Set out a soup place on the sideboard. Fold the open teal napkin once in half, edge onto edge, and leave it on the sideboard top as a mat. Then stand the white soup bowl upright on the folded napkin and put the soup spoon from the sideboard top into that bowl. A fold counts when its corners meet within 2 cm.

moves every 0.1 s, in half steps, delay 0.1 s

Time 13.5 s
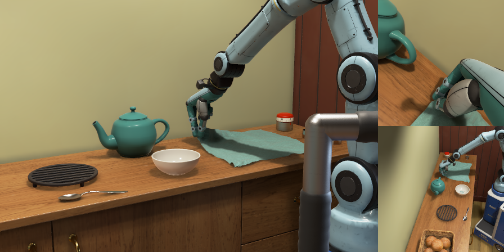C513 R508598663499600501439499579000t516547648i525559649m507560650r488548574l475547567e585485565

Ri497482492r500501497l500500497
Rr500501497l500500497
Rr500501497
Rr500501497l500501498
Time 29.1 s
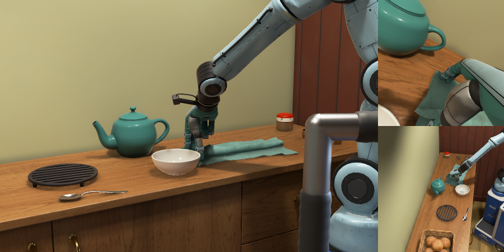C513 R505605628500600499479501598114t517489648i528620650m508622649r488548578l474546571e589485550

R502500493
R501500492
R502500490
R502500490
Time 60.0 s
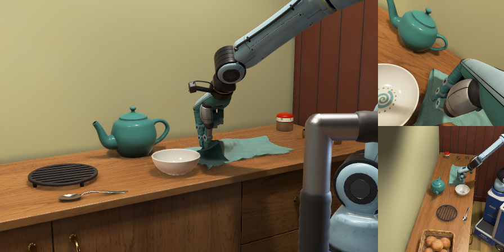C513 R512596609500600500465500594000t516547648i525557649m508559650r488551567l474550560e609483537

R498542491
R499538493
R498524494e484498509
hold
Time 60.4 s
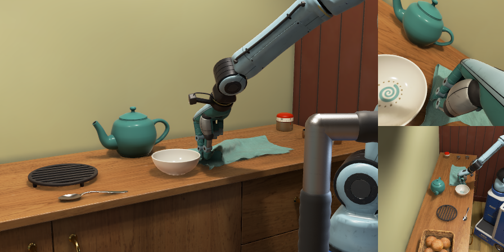C513 R511602608500600500465500594000t516547648i525557649m508559650r488551567l474550560e606484538

hold
hold
hold
R501510502
R501518502
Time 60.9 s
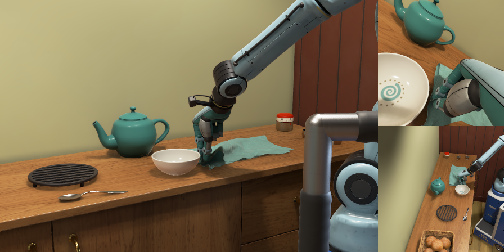C513 R511603607500600500465500594000t516547648i525557649m508559650r488551567l474550560e605483539

R500518500
hold
hold
hold
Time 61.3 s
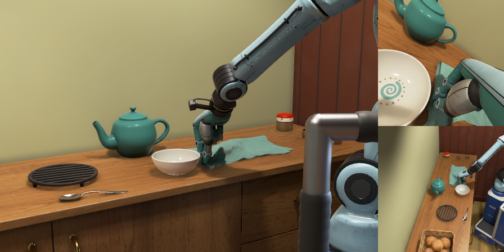C513 R511605607500600500465500594000t516547648i525557649m508559650r488551567l474550560e604484540

hold
Rt505527488i499489495m498489492r500500501l500500501
Rt503505496i503508500m499508498r500497504l501499504
Rt501482500i502524501m500519500r500496508l501497509
Rt501475501i502528501m499521500r500498506l501498505
Ri500521500m499520501r500500504
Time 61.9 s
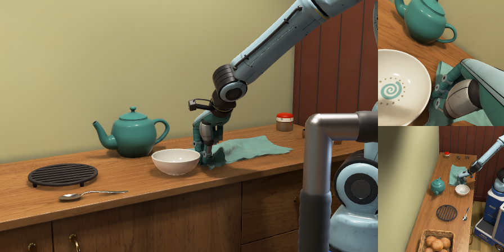C513 R511605607500600500465500594003t518546646i528566649m508567648r488548571l474548565e604484540

Rt500490500r500500502l500500502
Rr500500503l501499503
Rl500500502
Rr500500502l500500502
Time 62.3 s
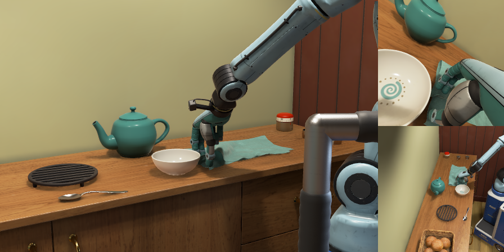C513 R511605607500600500465500594045t518524648i528587649m507587649r488547576l475547569e604484540

Rr500500502l500500501
Rt500501500
hold
R503488500
R505472503
R508452506
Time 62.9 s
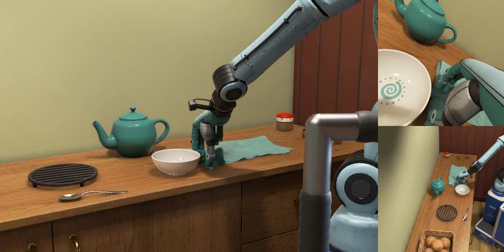C513 R511605607500600500465500594045t518524648i528587649m507587649r488548579l474546571e604484540

R511438507
R519436510
R529442515502502499500
R542460522502512499500
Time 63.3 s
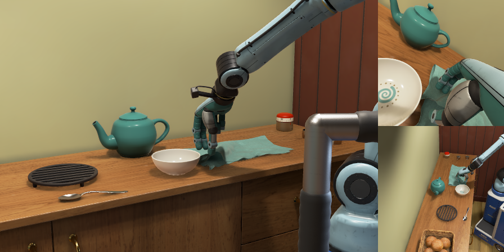C513 R513596608499600500465500594045t518524648i528587649m507587649r488548579l474546571e610482536

R552476527504524499500
R565488533506534498500
R578494542507540499500
R587496547509544498500
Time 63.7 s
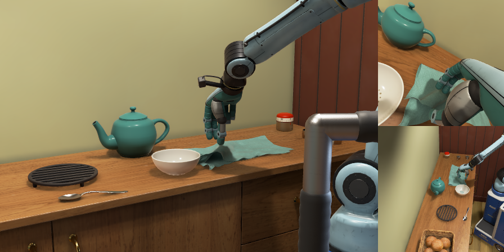C513 R521590613500600502475499597045t518524648i528587649m507587649r488548579l474546571e615483533

R593498547509544498500
R594500549509544498500
R595500550509544498500
R595500550509544498500
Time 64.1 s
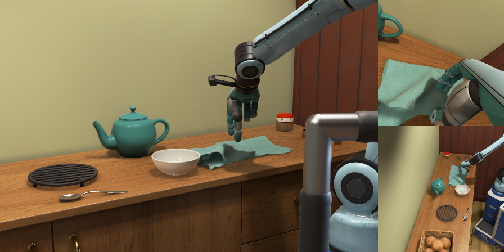C513 R537590621501600506500494600045t518524648i528587649m507587649r488548579l474546571e617484529

R594500549507544496500
R594500549507544496500
R594498549507544496500
R591498548509544498500
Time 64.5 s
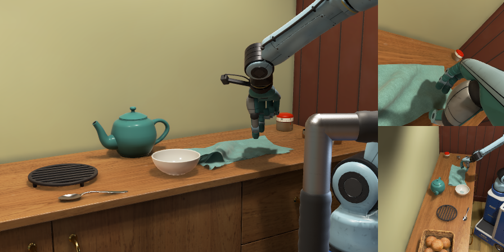C513 R553590629503600509526491596045t518524648i528587649m507587649r488548579l474546571e616484527

R586500545509544498500
R573504540509538498500
R563506533507530496500
R556512528505520496500
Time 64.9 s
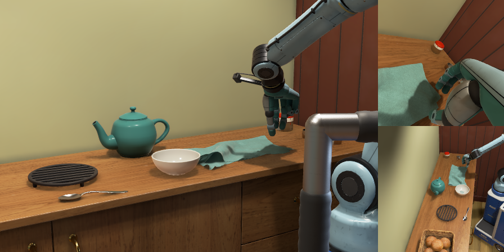C513 R568590637506599511548487587045t518524648i528587649m507587649r488548579l474546571e613484528

R556518528
R552524527
R545524522
R530518514
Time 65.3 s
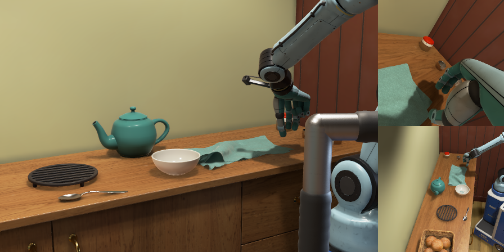C513 R577592642508599512556485582045t518524648i528587649m507587649r488548579l474546571e610485529

hold
hold
hold
hold
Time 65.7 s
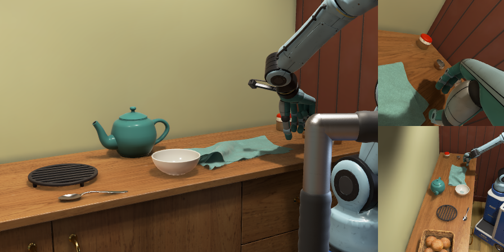C513 R581594644509599513555485582045t518524648i528587649m507587649r488548579l474546571e609485530

R500512503
R498526504
R497540505
R495542504e483498530
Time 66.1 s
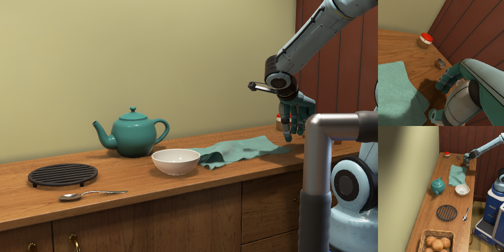C513 R581597644509599513556485582045t518524648i528587649m507587649r488548579l474546571e609485531

R497536503e485498526
R498530501
R500524500
R500522500
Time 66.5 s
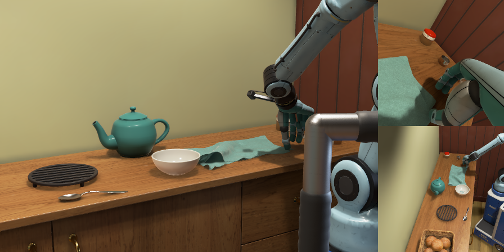C513 R581604645509599513556484582045t518524648i528587649m507587649r488548579l474546571e606485536

R500514500
R500508500
R507506505
R513506510t500499500
